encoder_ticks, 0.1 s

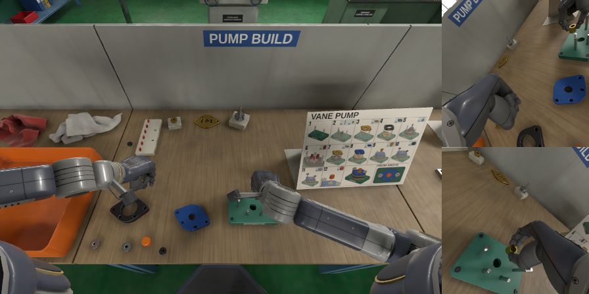R joints 64 44 -121 119 1 -79 73, 382 -119 85, 1 1 -100, 100 -4 1, 13, tips 14 32 124, 24 60 125, 6 60 125, -10 43 56, -22 42 50. L joints 74 97 -126 123 43 -24 47, 381 218 153, 0 -1 -100, -86 50 0, 0, tips 21 -44 81, 17 -48 125, 6 -44 75, -10 -40 66, -22 -39 60. Torso joints 653. Base. Head 0 53. Camera 106 1 706, 60 0 -80, 0 -100 0
2778,2546,673,3400,2058,1148,2873,13,14,32,124,24,60,125,6,60,125,-10,43,56,-22,42,50,2885,3154,615,3448,2538,1772,2587,0,21,-44,81,17,-48,125,6,-44,75,-10,-40,66,-22,-39,60,653,0,0,2048,2048,2651

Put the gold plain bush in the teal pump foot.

2807,2548,590,3416,2020,1161,2901,1,15,48,119,23,52,122,6,51,122,-11,42,56,-22,42,50,2884,3155,615,3448,2539,1772,2587,0,21,-44,81,17,-48,125,6,-44,75,-10,-40,66,-22,-39,60,652,0,0,2048,2048,2651
